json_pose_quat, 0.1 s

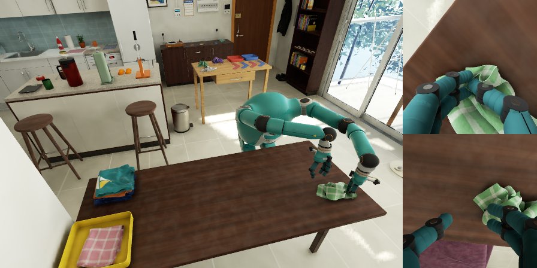R 622 -11 135, 14 -1 -99, -17 98 -4, 46, tips 0 -32 145, 12 31 147, -12 31 146. L 682 182 21, -5 5 -100, 67 -74 -7, 0, tips 0 6 146, 12 -4 148, -12 -3 147. Base. Camera 1253 -731 959, -81 14 -58, 20 98 -5
{"right": {"position": [0.622, -0.011, 0.135], "rotation": [0.070, -0.088, 0.994, -0.013], "gripper": 0.046, "thumb": [0.000, -0.032, 0.145], "index": [0.012, 0.031, 0.147], "middle": [-0.012, 0.031, 0.146]}, "left": {"position": [0.682, 0.182, 0.021], "rotation": [0.033, -0.932, -0.361, 0.016], "gripper": 0.000, "thumb": [0.000, 0.006, 0.146], "index": [0.012, -0.004, 0.148], "middle": [-0.012, -0.003, 0.147]}, "base": [0.000, 0.000, 0.000]}

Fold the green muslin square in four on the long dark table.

{"right": {"position": [0.622, -0.010, 0.135], "index": [0.012, 0.031, 0.146]}, "left": {"position": [0.683, 0.181, 0.030], "rotation": [0.010, -0.929, -0.370, 0.005], "thumb": [0.000, -0.009, 0.138], "index": [0.012, 0.009, 0.141], "middle": [-0.012, 0.009, 0.142]}}
